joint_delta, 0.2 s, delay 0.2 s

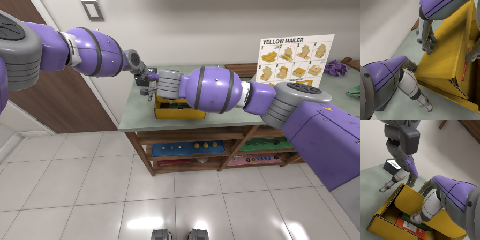R joints 100 16 -86 96 22 -82 83, 602 40 974, 31 0 -95, 95 -1 31, 63, tips 15 8 125, 21 86 125, 4 86 125, -12 85 122. L joints 128 21 -136 61 -39 28 153, 667 113 924, -3 2 -100, -76 65 3, 96, tips 15 10 124, 21 -106 124, 4 -104 125, -13 -105 122. Torso joints 438. Base. Head 0 50. Camera 160 0 1317, 64 0 -77, 0 -100 0

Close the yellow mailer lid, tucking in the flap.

R516487523443607513442505t500498500i500503500m500504500r500503500 L501500501500500502498500t500500501i501498499m500500500r500500500 T499 B500500500
